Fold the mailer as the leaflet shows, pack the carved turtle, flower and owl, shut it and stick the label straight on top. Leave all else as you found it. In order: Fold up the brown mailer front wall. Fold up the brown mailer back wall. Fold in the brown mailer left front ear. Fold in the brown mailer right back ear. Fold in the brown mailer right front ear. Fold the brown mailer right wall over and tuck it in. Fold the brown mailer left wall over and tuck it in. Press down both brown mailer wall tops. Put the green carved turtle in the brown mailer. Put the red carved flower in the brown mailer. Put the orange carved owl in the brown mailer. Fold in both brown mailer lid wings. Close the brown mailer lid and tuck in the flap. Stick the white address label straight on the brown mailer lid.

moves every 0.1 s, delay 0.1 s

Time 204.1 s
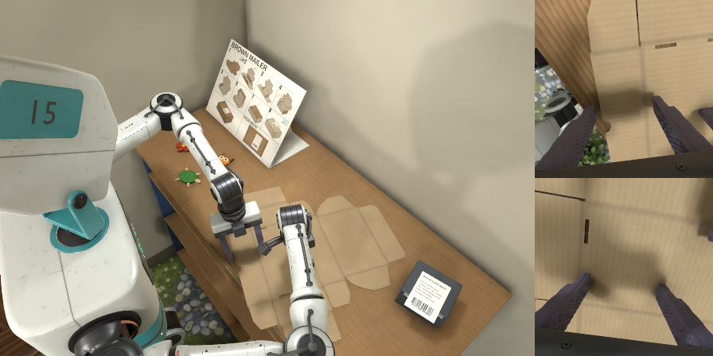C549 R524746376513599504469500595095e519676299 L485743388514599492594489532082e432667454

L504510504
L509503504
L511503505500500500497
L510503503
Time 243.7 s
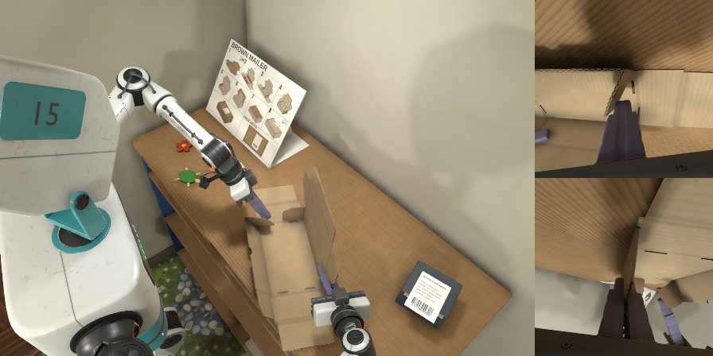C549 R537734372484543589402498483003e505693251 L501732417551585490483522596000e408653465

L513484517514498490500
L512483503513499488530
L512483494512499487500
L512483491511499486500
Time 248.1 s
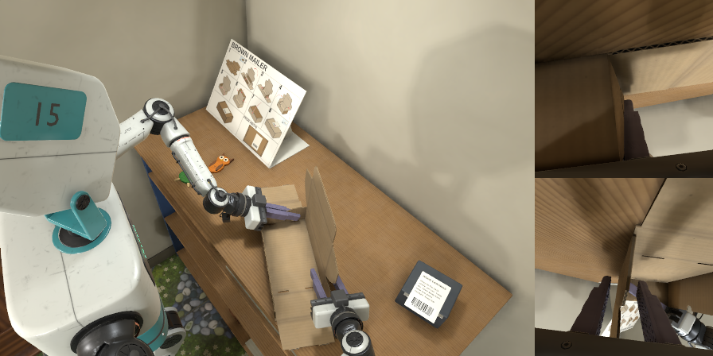C549 R537736369484543589401498483038e503693248 L524740420588545514484500599003e420676461

R495503463
R494502471498503502500
R493500487496509505500
R491499498495513507500
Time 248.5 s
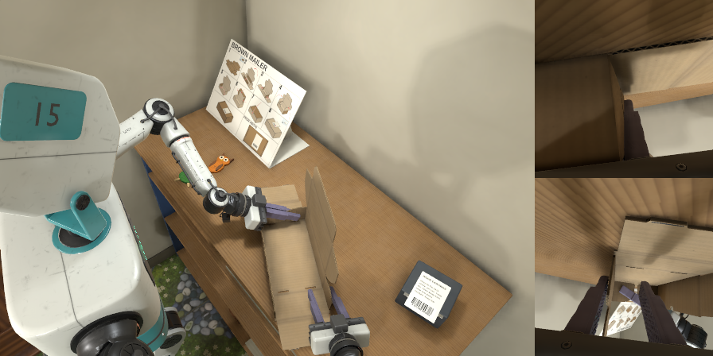C549 R535737355487544589401496487045e498688238 L524740420588545514484500599003e420676461

R491499500494515508500
R491499500494515508500
R490499501494515508500
R489499501494515508500
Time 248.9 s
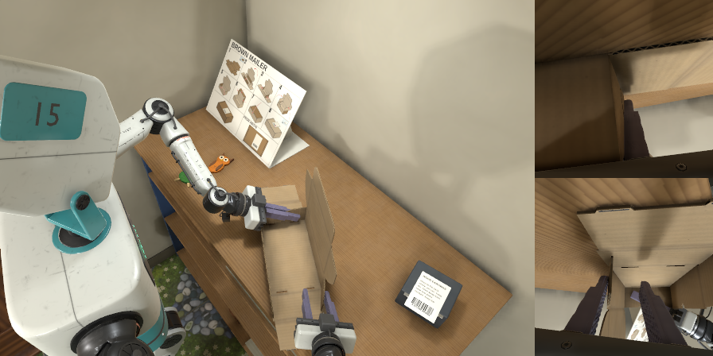C549 R531737355501552586402485510045e495681233 L524740419588545513486500599003e419676461

R489498503495514508500
R489498504495514508500
R489499506494514508500
R490499508494514508500
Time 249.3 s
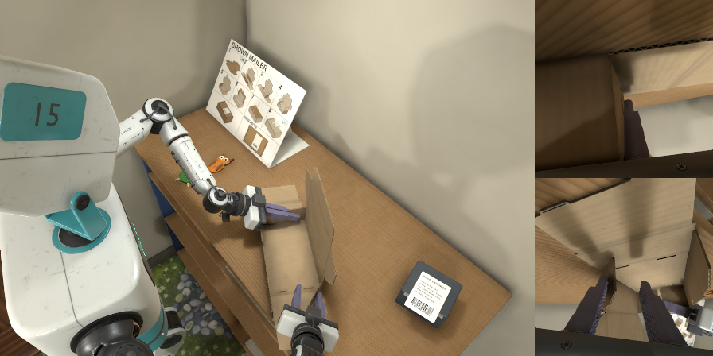C549 R526736356513559579408476532045e496678233 L524740419588545513486500599003e419676461

R493499512495515507500
R495499514495516507500
R497499515494516508500
R498499516494516508500
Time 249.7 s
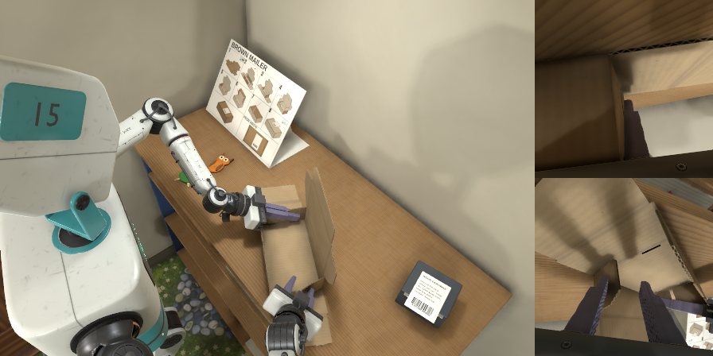C549 R523735361523568570421471554045e502683241 L524740420588545513485500599003e420676461

R500500517495516508500
R502500517495515508500
R504500517494515508500
R505500517494515508500
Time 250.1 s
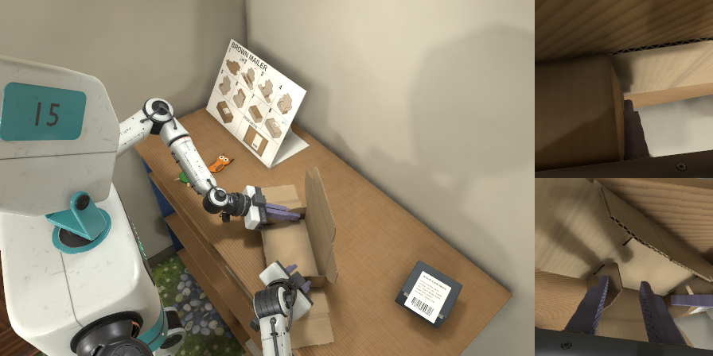C549 R523735368529577557440469573045e510689258 L524740420588545514484500599003e420676461

R507500517494515507500
R510501517494515507500
R512501516494516507500
R514501514495516507500
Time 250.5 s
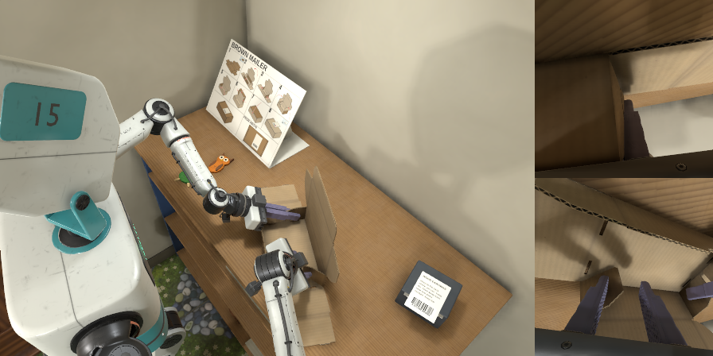C549 R526735376532585542462471588045e515690276 L524740420588545515483500599003e420677461

R517501512495515507500
R517501510495513507500
R510500506497508504500e503494517
R501500500
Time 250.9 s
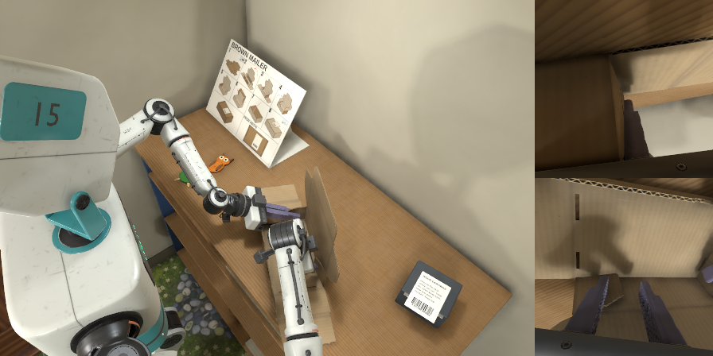C549 R532736381529591528484475596045e517689289 L524740420588545516482500598003e420677460

R490500490
R483501482
R484500477
R487499472500499502482
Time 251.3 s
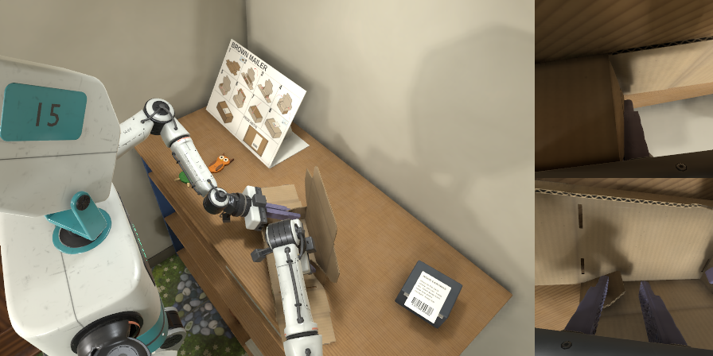C549 R528736376530591528485475596045e517689282 L524740420588545515484500599003e420677461

R483495467498498508500
R478490463497497514464
R475487462498496517500
R474486462498496516476e493487466
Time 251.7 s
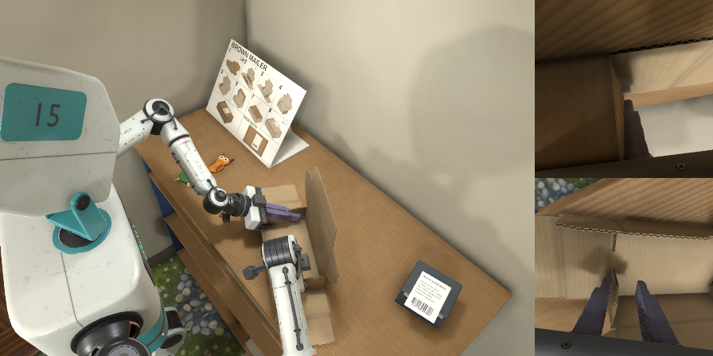C549 R520732361517595527485476596013e515687268 L524740420588545514484500599003e420677461

R470486464498496513500
R465486470498497509500
R460489481
R459495493
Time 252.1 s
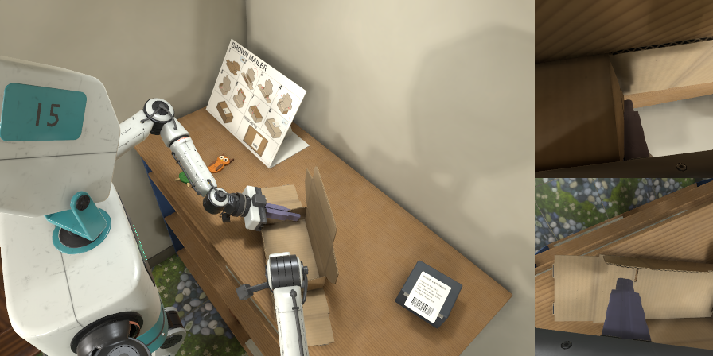C549 R506727346501597525485475596000e512683257 L524740420588545514484500599003e420677461

R469508502
R481521507
R491529506
R500528501500500501500
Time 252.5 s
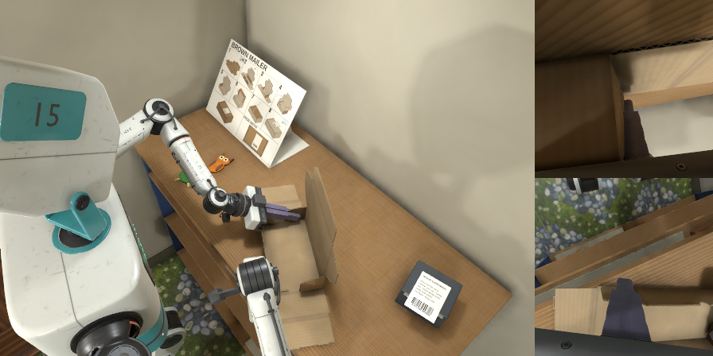C549 R495732347500597524485476596000e512687260 L524740420588545514484500599003e420677461

R514517495
R525505492
R530499496
R530499502
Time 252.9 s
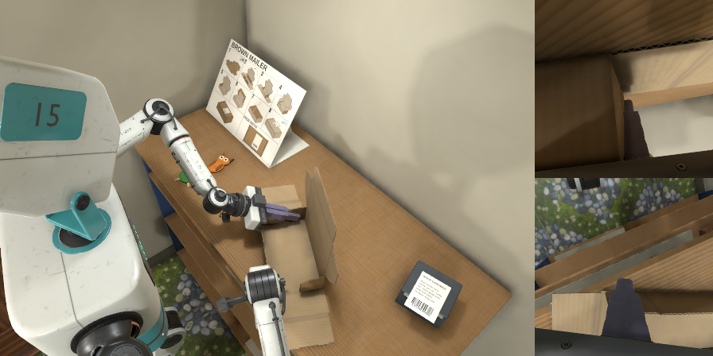C549 R502738345499597524485476596000e510687255 L524740420588545514484500599003e420677461

R529499510
R526499517
R520499523
R513499527
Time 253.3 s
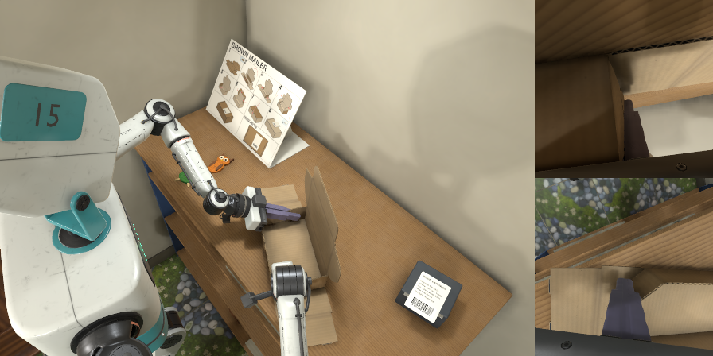C549 R513737350499597524485476596000e512688262 L524740420588545516482500598003e420677460

R506499530e510500529
R500499531
R491499529
R483500525
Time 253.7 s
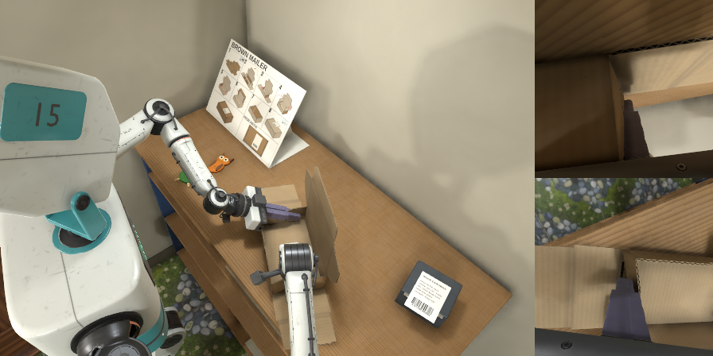C549 R514737363499597524485476596000e516689275 L524740420588545515484500599003e420677461

R477500519
R475501513
R484501507
R498501501
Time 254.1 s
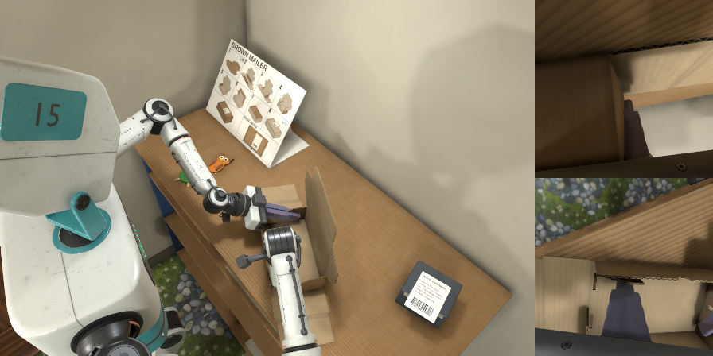C549 R505737370500597524485476596000e516690282 L524740420588545513485500599003e419676461

R513500493
R526499484
R526500475
R521499470499500500500
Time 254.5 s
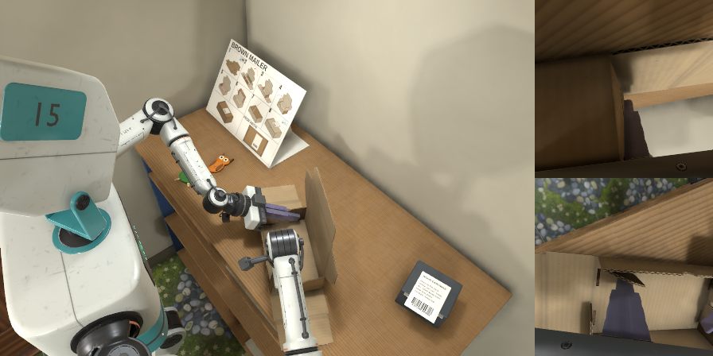C549 R512737366500597524485476596000e516689275 L524740420588545514484500599003e420677461

R521490466494500501500
R522483462489499502500
R516488457489499501500
R508497452491500500500
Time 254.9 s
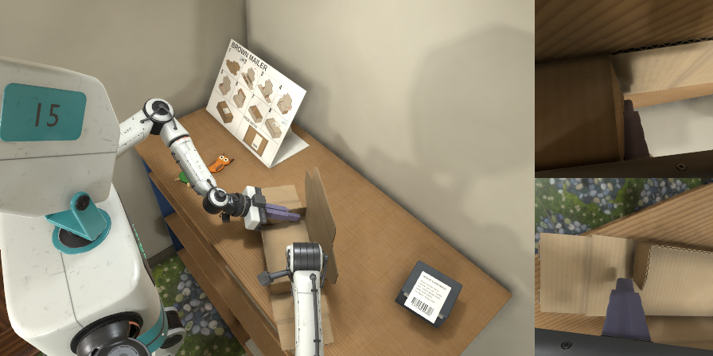C549 R521732350498599515485485598000e515684267 L524740420588545514484500599003e420677461

R503503449493500499500e489489467
R502506450493500499500
R501510453494500499500
R501515460495500500500
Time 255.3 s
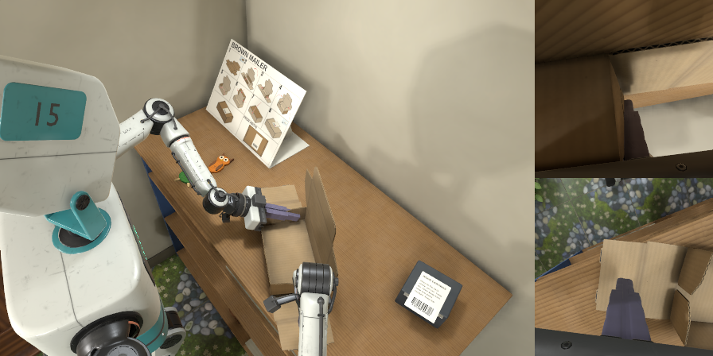C549 R523734329500600504484496599000e509681251 L524740420588545514484500599003e420677461

R501522472496500500500
R501525484
R501516494
hold
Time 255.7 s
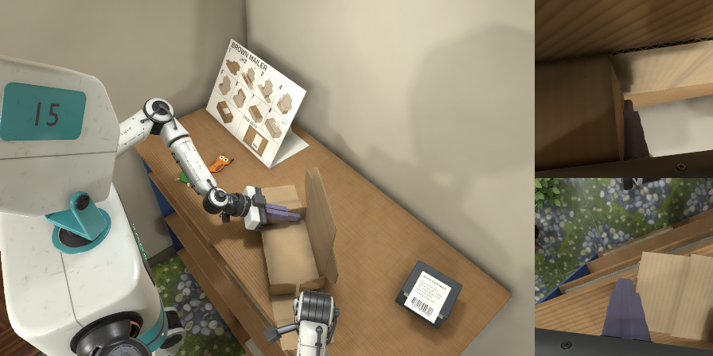C549 R523743318500600500484500599000e505681245 L524740420588545514484500599003e420677461

hold
R500501500
R500504501 L500501501499500500500
R500506502 L500501501497500500500
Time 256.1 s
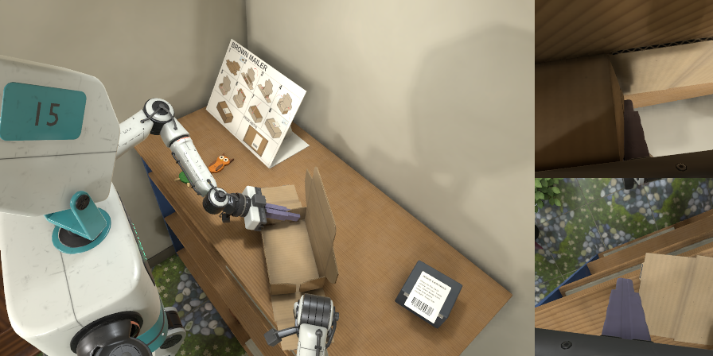C549 R523744318500600500484500599000e505682245 L524740420588545514484501599003e420677461

R501507503 L500501501496500500500
R501507503 L500501502496499500500
R500504502 L500501502496499500500
R500501502 L500501502496500500500
